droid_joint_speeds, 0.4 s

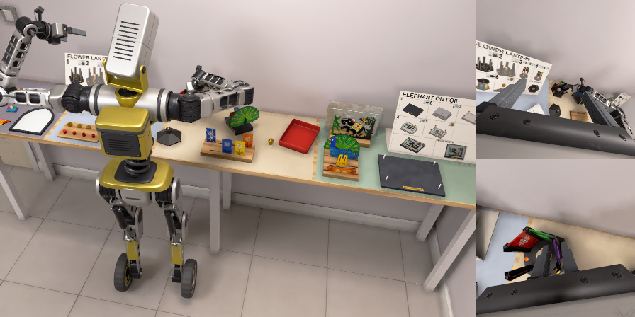R joints 72 44 -88 97 -126 54 42, 558 -153 123, 52 20 -83, 36 -93 0, 22. L joints 5 83 59 125 -66 86 40, 325 308 529, 74 -45 -51, -26 -88 40, 110. Torso joints 463. Base. Camera -1220 -496 1376, 73 5 -69, 9 -100 3

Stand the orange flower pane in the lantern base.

[0.06, 0.17, 0.09, 0.35, -0.15, 0.38, 0.52, 0.80, 0.00, 0.00, 0.00, 0.00, 0.00, 0.00, 0.00, 0.00, 0.000, 0.000, 0.000, 0.000]
